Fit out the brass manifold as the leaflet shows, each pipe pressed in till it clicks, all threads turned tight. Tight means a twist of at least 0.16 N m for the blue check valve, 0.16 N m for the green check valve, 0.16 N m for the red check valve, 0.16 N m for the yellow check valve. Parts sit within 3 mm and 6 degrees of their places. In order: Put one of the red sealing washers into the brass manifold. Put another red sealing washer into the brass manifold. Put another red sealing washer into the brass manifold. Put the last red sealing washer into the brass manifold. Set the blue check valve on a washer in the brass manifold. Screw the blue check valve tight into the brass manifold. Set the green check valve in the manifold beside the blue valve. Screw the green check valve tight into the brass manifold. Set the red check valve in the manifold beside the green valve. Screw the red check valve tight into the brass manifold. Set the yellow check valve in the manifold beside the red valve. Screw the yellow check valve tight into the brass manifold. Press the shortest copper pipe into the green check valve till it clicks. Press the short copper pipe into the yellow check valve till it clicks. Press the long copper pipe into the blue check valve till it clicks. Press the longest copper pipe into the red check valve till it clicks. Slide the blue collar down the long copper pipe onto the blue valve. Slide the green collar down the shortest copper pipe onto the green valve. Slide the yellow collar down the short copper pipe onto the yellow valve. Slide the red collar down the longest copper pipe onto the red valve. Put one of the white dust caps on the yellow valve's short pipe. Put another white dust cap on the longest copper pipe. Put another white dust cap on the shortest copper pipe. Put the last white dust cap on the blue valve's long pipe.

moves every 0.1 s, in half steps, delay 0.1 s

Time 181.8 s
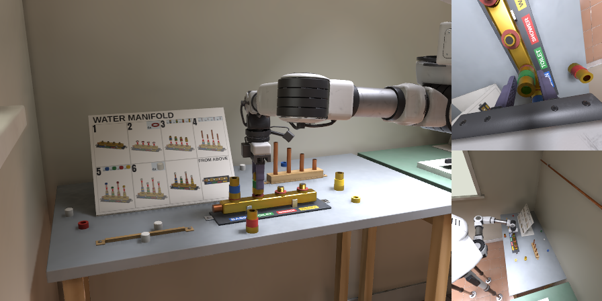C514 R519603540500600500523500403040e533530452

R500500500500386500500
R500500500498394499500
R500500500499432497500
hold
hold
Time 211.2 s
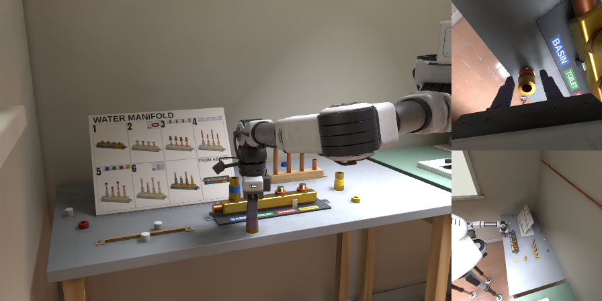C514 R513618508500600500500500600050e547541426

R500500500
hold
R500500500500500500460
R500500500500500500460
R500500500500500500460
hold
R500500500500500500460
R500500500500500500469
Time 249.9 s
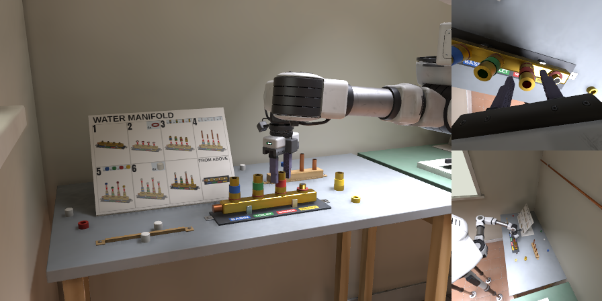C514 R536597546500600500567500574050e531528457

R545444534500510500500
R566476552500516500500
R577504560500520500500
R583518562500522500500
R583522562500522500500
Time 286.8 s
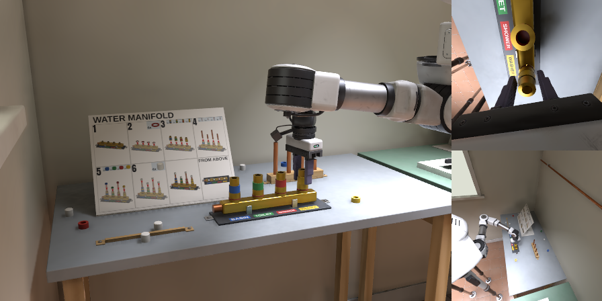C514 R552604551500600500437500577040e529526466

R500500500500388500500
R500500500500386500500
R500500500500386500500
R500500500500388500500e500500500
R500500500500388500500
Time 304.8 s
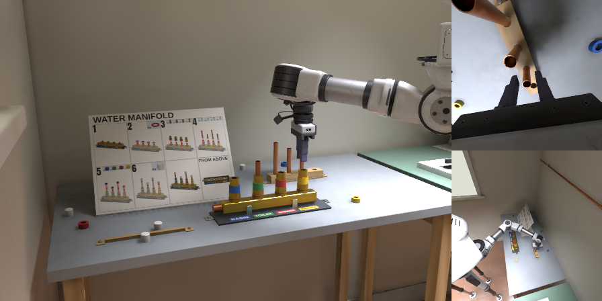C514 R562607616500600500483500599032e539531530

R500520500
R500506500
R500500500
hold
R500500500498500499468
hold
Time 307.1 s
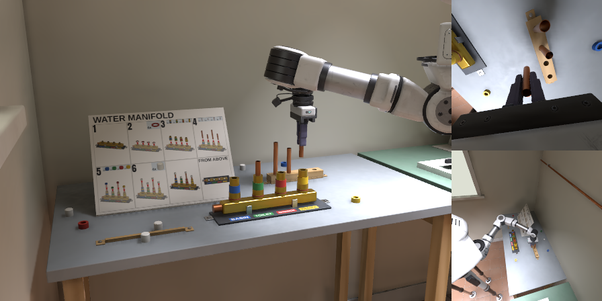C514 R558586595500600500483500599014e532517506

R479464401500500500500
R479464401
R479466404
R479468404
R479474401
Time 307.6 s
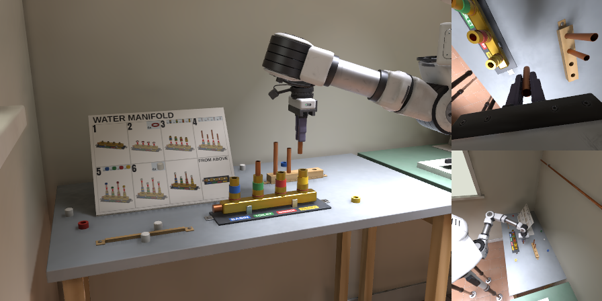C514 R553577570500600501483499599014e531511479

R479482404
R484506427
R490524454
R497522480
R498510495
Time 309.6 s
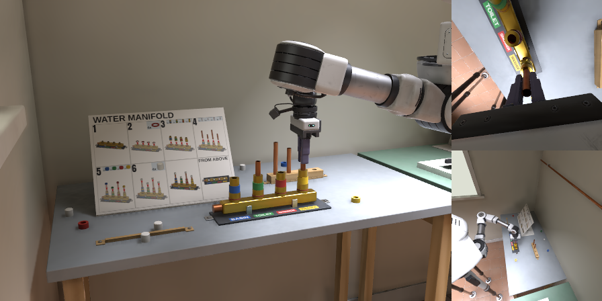C514 R552590552500600500483500599014e532516465

hold
hold
R500506500
R500496500
R500494500
hold
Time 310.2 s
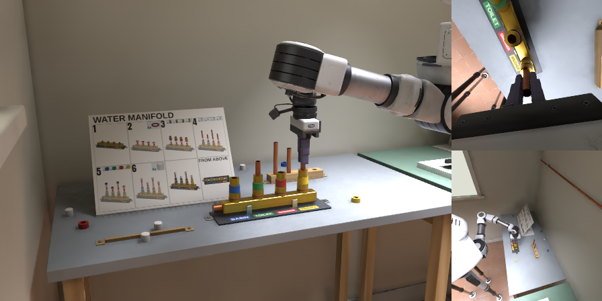C514 R552590552500600500483500599014e532516465

hold
R500494500500500500518
hold
hold
hold
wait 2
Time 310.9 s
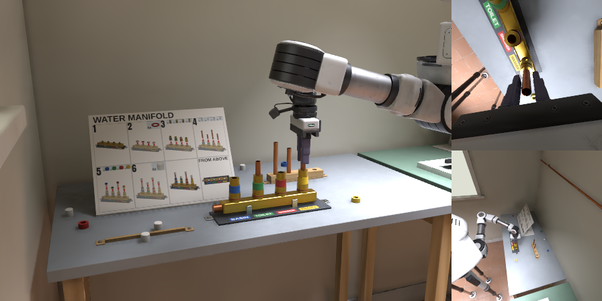C514 R552589552500600500483500599032e532516464

hold
hold
R500484500
R500456500
R500432513
R500426536
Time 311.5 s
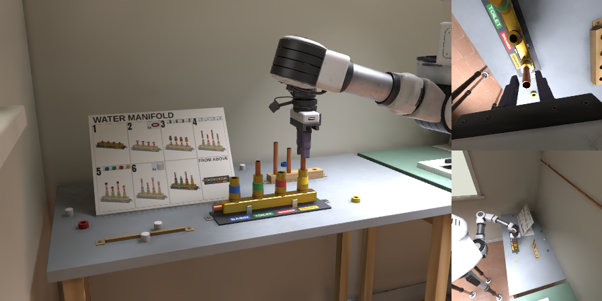C514 R552581553500600500483500598032e533512464

R500446565
R498484591
R497514606
R496526613
R498528614
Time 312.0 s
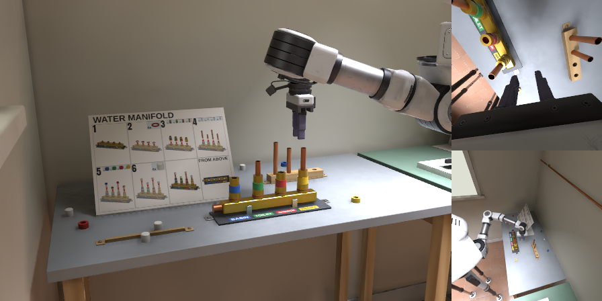C514 R551577576500600500483501599032e531511488

R499530612
R497530611
R497530611
R497528602
R498524582
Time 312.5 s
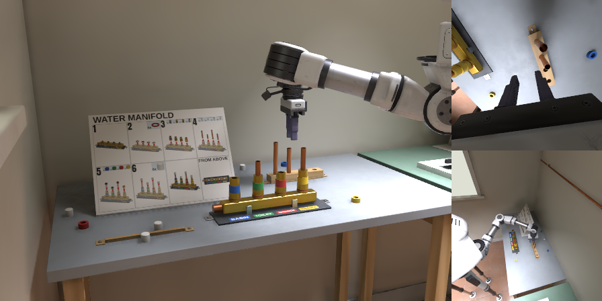C514 R551584605500600499483501599032e535518516

R498516553
R497508523
hold
hold
R500500500
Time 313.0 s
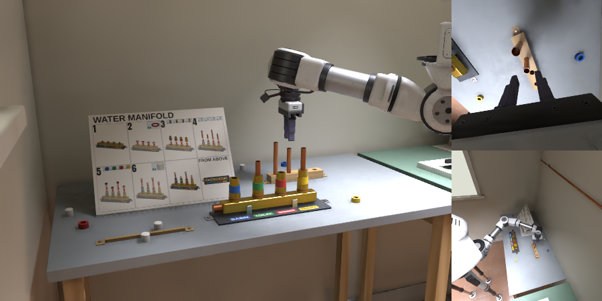C514 R550586612500600500483500599032e537520522

R500512500
R500534500
R500550500
R500552500
R500546500
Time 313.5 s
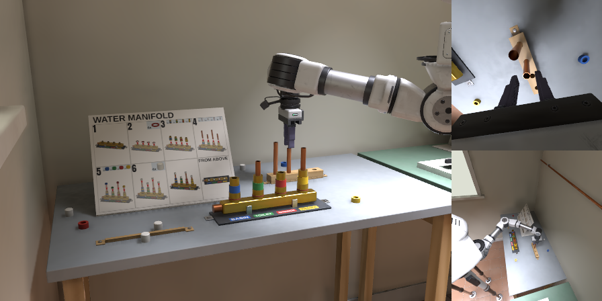C514 R550595612500600500483500599032e536525523

R500540500
R500538500
R500536500
R500526500
R500512500
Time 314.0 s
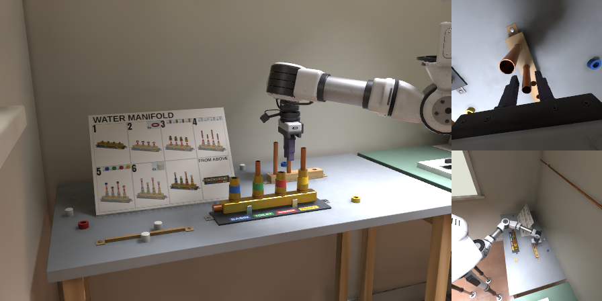C514 R551604612500600500483500599032e536529524

hold
hold
hold
R498500499500498500468
hold
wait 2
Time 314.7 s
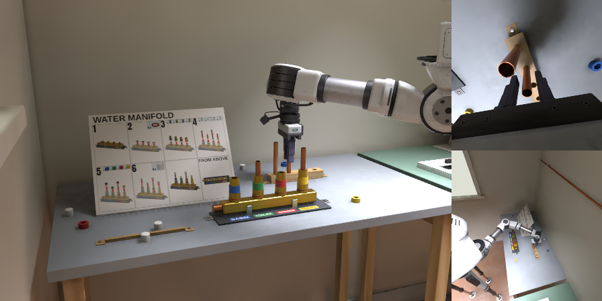C514 R550605612500600500482500598025e536530524

hold
hold
R500488500
R500464500
R500442500
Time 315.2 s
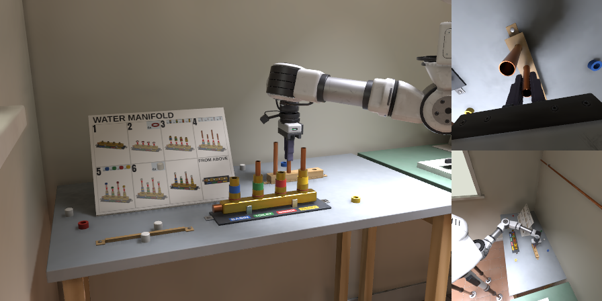C514 R550602612500600500482500598014e536528523

R499428497
R489422481500498500500
R475422460500490500500
R459432439498484499500
R452450424498484499500
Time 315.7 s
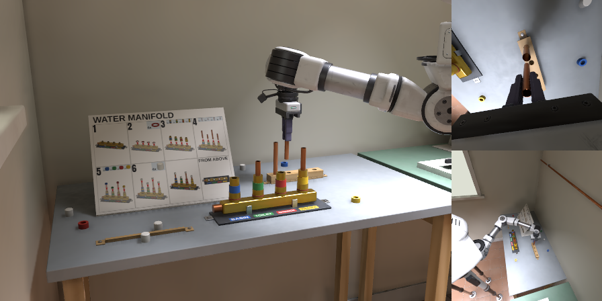C514 R547584606499600500478499597014e535520518

R444470415500484500500
R442482412500484500500
R441488409498484499500
R443490410498484499500
R443490410500482500500
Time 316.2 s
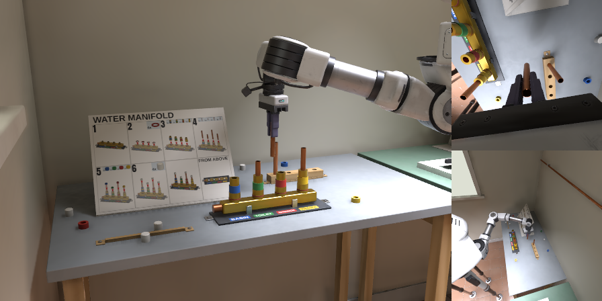C514 R530577581500600500462500593014e530513490

R441488409500482500500
R441490409498484499500
R442490412498484499500
R442490412500484500500
R441490409500484500500
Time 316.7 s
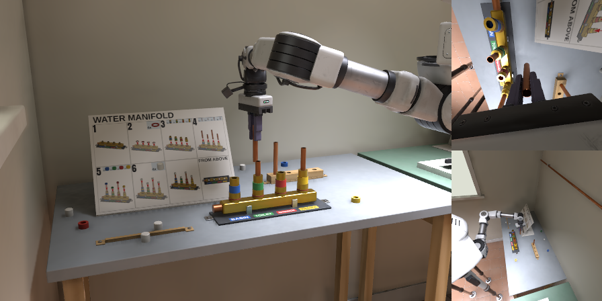C514 R515574557500600500448500586014e532512468

R441490409500484500500e521490432
R442490412500482500500
R449490420497484501500
R459492436497488501500
R472496459500494500500
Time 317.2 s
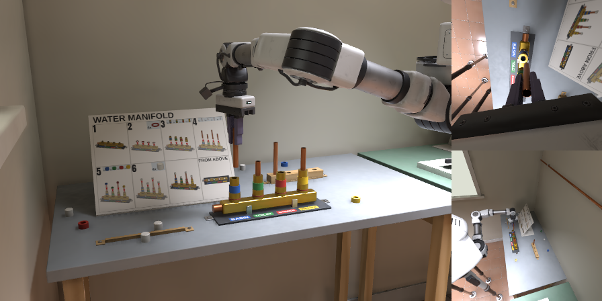C514 R501571535500600500437500577014e537511452

R487498482
R497500496500498500500
hold
R500500500
R505508503
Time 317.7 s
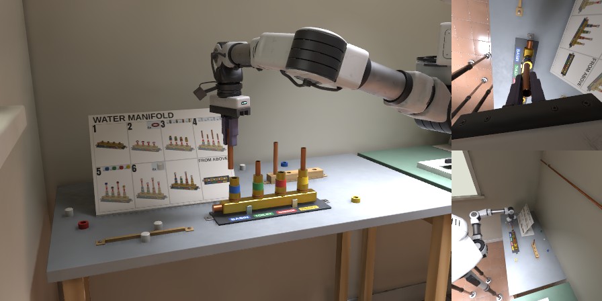C514 R499571533500600500435500576014e538511451

R512524511
R515532514
R509530509
R504524502
R500518500
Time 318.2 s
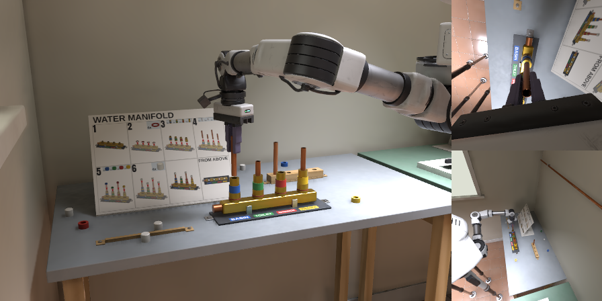C514 R502578535500600500436500576014e537514451

R500518500
R500520500
R500522500
R500520500
R500518500
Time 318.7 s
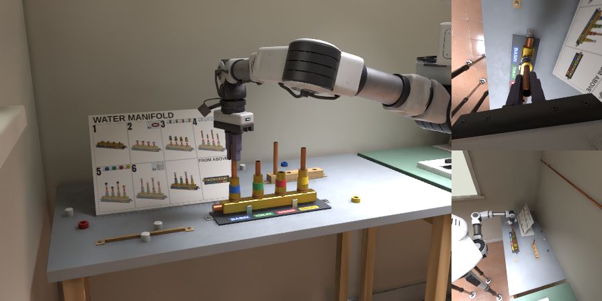C514 R502583535500600500435500576014e536516451

R500516500
R500518500
R500518500
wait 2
R500506500
R500496500
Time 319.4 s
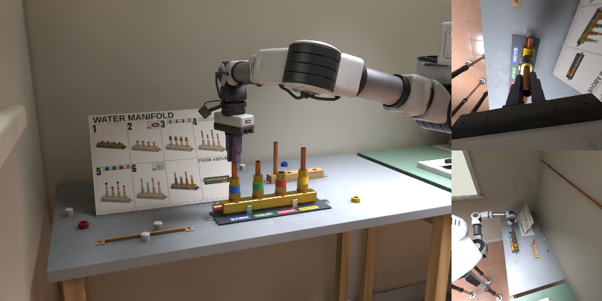C514 R502584535500600500435500576014e536516451

R500494500
hold
hold
R500494500500500500518
hold
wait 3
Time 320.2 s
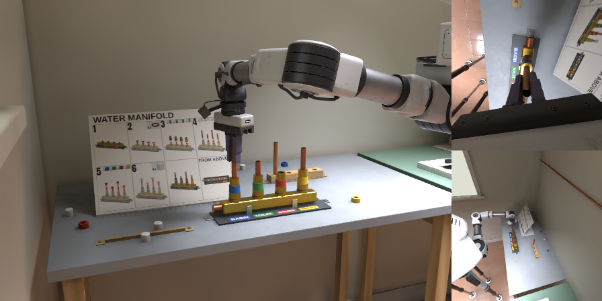C514 R502584535500600500436500576014e536516451

hold
R500488500
R500458500
R506434510500502500500
R515424528500504500500
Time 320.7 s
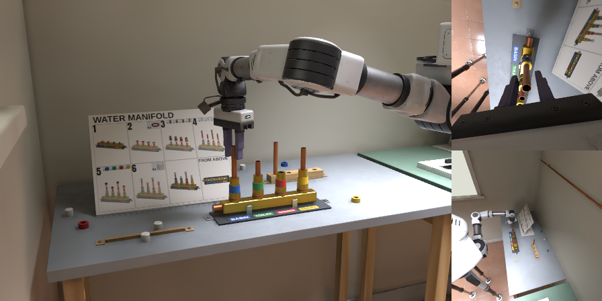C514 R502579535500600500436500576032e537514451

R528442555500508500500
R540474579500516500500
R548504594500520500500
R548516599500520500500
R549520597500520500500
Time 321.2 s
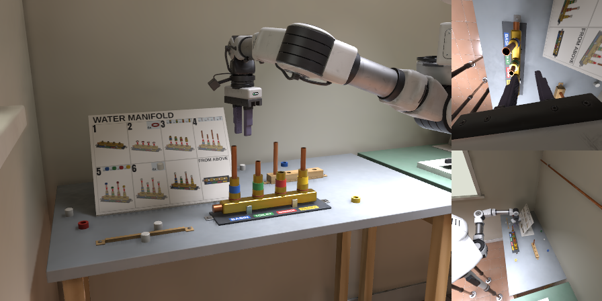C514 R511568553500600500445500584032e533509468

R549522597500522500500
R549522597500522500500
R549520597500520500500
R549520597500520500500
R549520597502520501500
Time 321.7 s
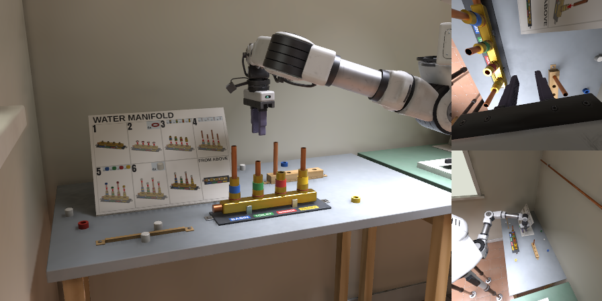C514 R524574579500600499462501593032e531513492

R549522597502520501500
R549522597500522500500
R543518587500520500500
R536514570502514501500
R522510545502508501500
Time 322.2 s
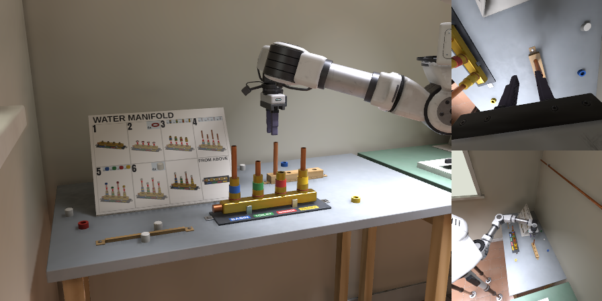C514 R537579604500600499480501598032e534518515

R511504519
R503500504501502498500
hold
hold
R500524500
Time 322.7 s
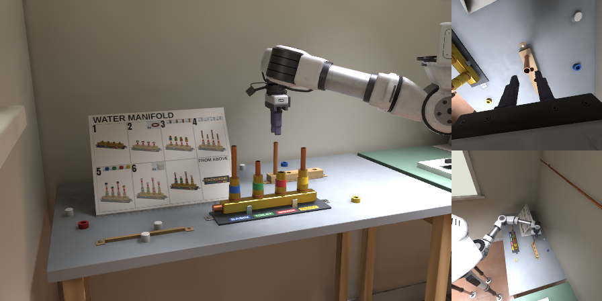C514 R539580608500600500483500598032e535519517

R499546502
R497554501
R500548500
R501542498
R500538500
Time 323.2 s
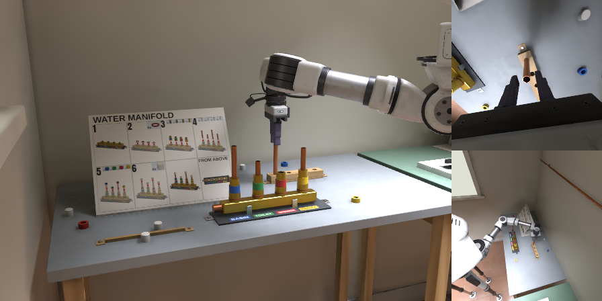C514 R539591608501600500483500598032e534525518

R500536500
R500534500
R500520500
hold
hold
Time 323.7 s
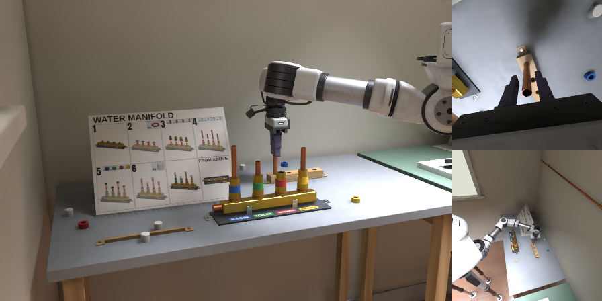C514 R539599608500600500483500599032e533528518

hold
R500500500500500500468
hold
hold
hold
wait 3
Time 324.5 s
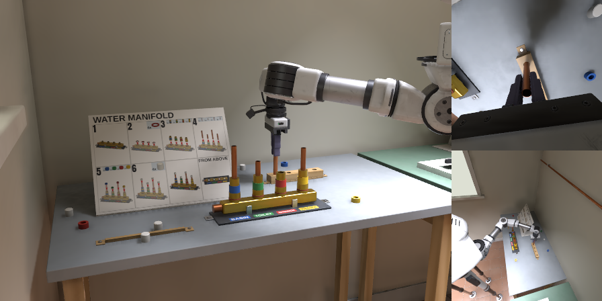C514 R539599608500600500483500599014e533528518

hold
R500486500
R500462500
R498438495
R497424485
R497424462
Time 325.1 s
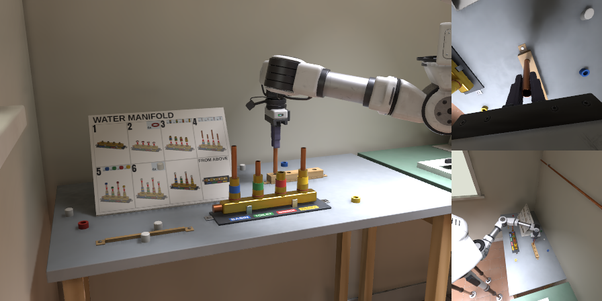C514 R538587606500600500483500598014e534522516

R492430433
R490442410500500500500
R489452398e489460398
R489458393
R488460393
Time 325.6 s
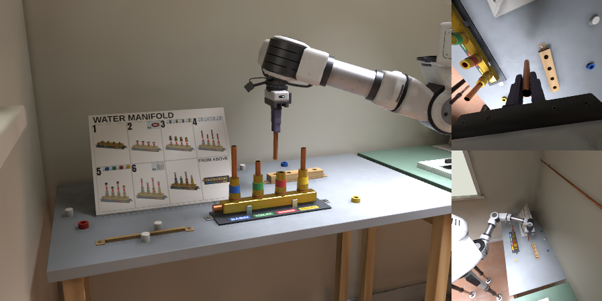C514 R536572584500600501483499598014e531512493

R488462393
R488460391e504504396
R488464391e506516395
R488470391e515510395
R490488405497500501500e520506409
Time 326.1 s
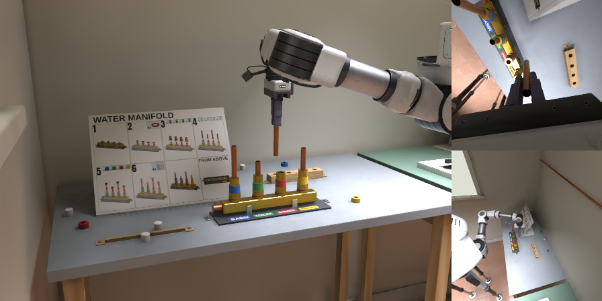C514 R533562555500600501483500598014e533511465

R493514431
R495526461
R497516485
hold
hold
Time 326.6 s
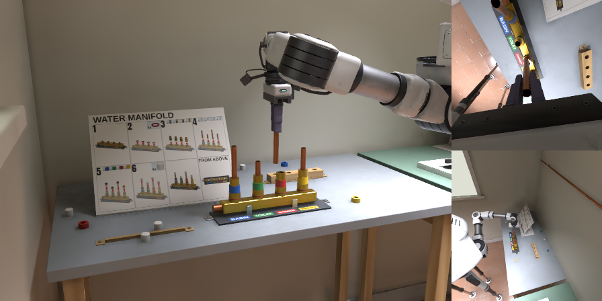C514 R532565545500600500483500598014e535513455

R514514503
R524528506
R521532504
R510526503
R504520500
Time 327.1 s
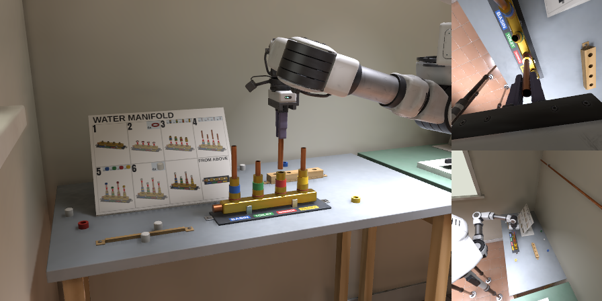C514 R536571546500600499483501599014e534515456

R500518500
R500518500
R500520500
R500520500
R500518500
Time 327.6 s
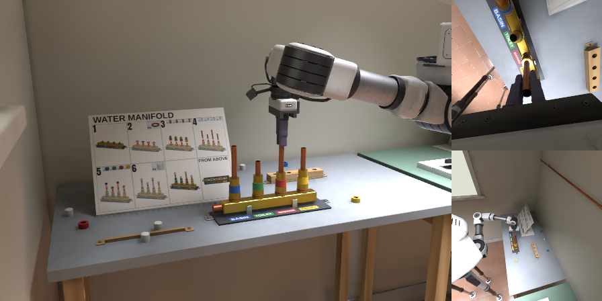C514 R536576546500600499483501598014e534518456

R500516500
R500516500
hold
hold
hold
R500504500
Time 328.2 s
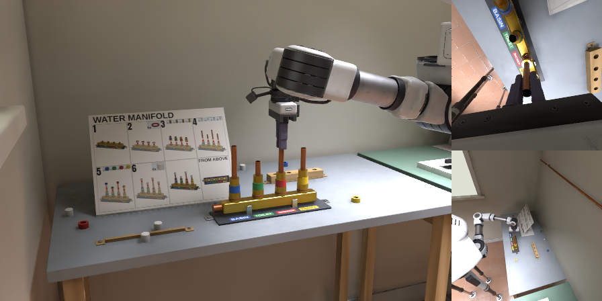C514 R536577546500600500483500598014e534518456

R500496500
hold
R502494501
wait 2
R502494501500500500531
hold
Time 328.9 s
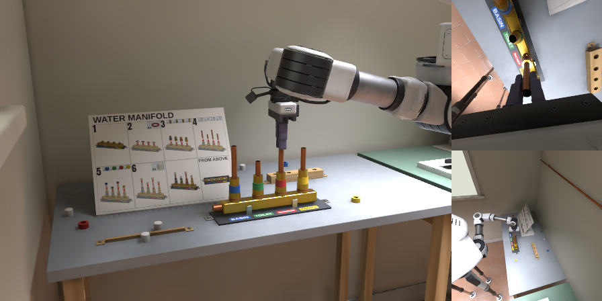C514 R535577546500600500483500598014e534518456

hold
hold
hold
hold
R500484500
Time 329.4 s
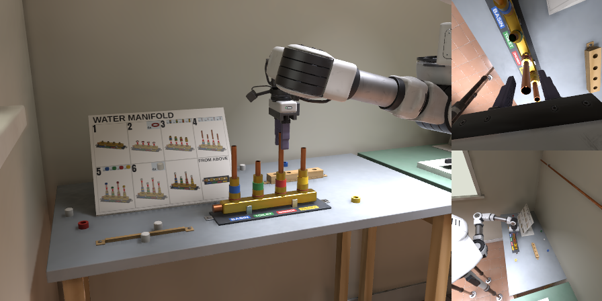C514 R536577546500600500483500599045e534518456

R501456498
R504430509501498498500
R511416526502496496500
R525432553502490492500
R539470583502484487500
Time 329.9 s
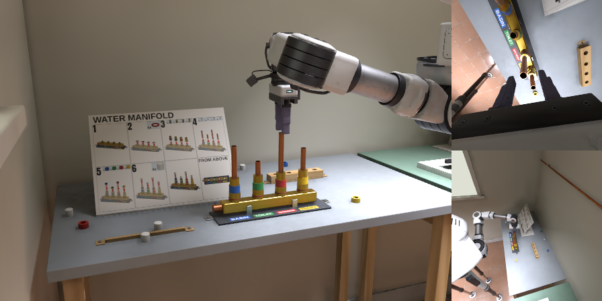C514 R537561550502600501481500598045e534511461

R546500602504482484500
R548510608505480482500
R545510597506480485500
R536508579505484489500
R523506552504490493500
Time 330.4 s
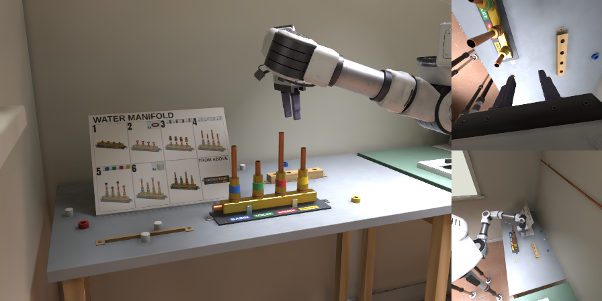C514 R549561575515599505464501593045e531512484

R511502523
hold
hold
hold
R500502500 B504501500
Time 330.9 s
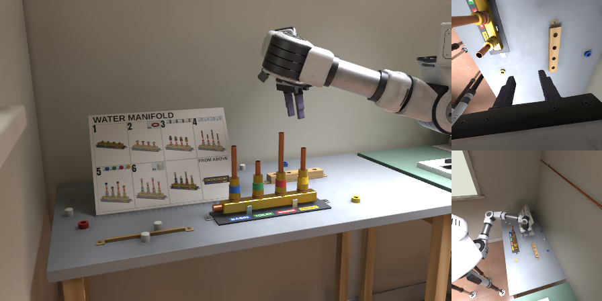C514 R551561580517598507461500592045e531512487

B516505500
B532509500
B545512500
B550514500
B548513499
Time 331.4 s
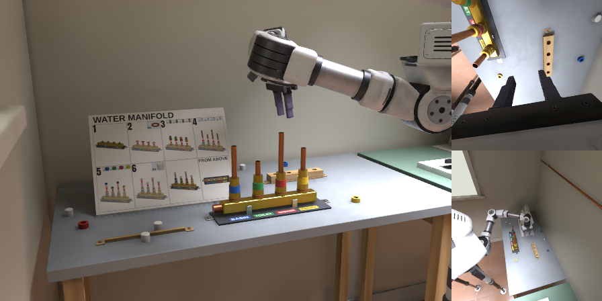C514 R538562587517598507461500592045e515512494

B538511499
B522506500
hold
hold
hold
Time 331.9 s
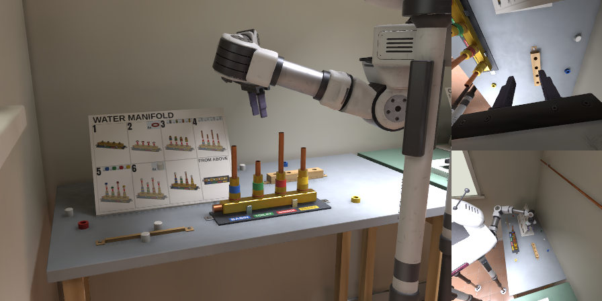C514 R525562593517598507462500592045e505512499

hold
hold
hold
hold
R511516523502496496500
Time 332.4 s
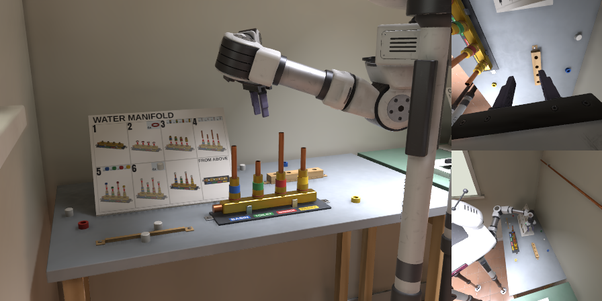C514 R526562593517598507462500592045e505512499

R522532549504490493500
R532546573505486489500
R536552583506482488500
R540556590507482486500
R540556590509482487500
